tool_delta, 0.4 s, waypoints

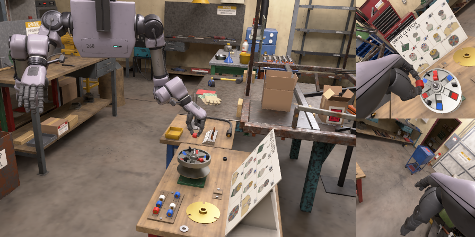R -473 378 1069, 0 100 0, 14 0 -99, 96, tips 15 -12 123, 26 105 124, 5 106 125, -16 106 122, -40 102 103. L 101 556 1276, 0 100 -1, -96 0 27, 5, tips 14 -32 124, 22 -59 126, 5 -45 63, -12 -42 56, -28 -40 51. Base. Camera 778, 1 36 93, 100 -4 0

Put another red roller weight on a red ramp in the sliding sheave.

R500500500 L488496567500499480495t504490497i499510496m500500500r500499499l500499500 B500500500
